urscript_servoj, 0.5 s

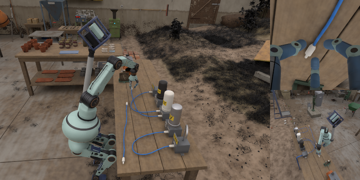R joints -47 30 80 -6 60 -125, 380 420 55, -5 6 -100, -99 10 5, 37, tips 0 -27 147, 23 13 147, -23 14 147. Torso joints 93. Base. Camera 155 -1310 1015, 13 86 -50, 99 -12 4
servoj([-0.8137, 0.5248, 1.4022, -0.0981, 1.0531, -2.1898])
rq_move(188)
set_thumb([0.000, -0.027, 0.147])
set_index([0.023, 0.013, 0.147])
set_middle([-0.023, 0.014, 0.147])
set_torso([0.093])
set_base([0.000, 0.000, 0.0000])

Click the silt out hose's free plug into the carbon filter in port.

servoj([-0.8223, 0.5576, 1.4447, -0.1040, 0.9822, -2.2053])
rq_move(192)
set_thumb([0.000, -0.024, 0.147])
set_index([0.021, 0.012, 0.147])
set_middle([-0.021, 0.012, 0.147])
set_base([0.000, 0.000, 0.0001])
